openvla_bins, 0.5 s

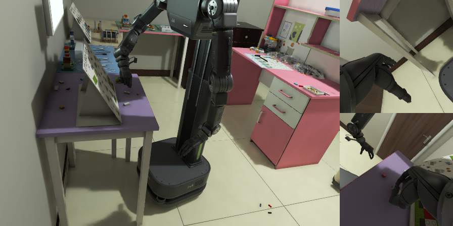R -229 -145 1298, 0 90 43, 34 40 -85, 6, tips 15 25 90, 15 50 92, 5 38 53, -9 35 47, -18 35 43. L 95 222 1259, -27 90 33, 84 6 53, 81, tips 13 10 103, 18 -89 104, 3 -90 105, -11 -90 102, -24 -88 86. Base. Camera 1361, 13 -85 -51

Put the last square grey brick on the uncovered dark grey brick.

111 109 154 112 191 151 0 128 128 128 128 128 128 128 128 128 128 128 128 128 128 128 128 128 128 128 128 128 255 128 128 128 128 128 128 128 128 128 128 128 128 128 128 128 128 128 128
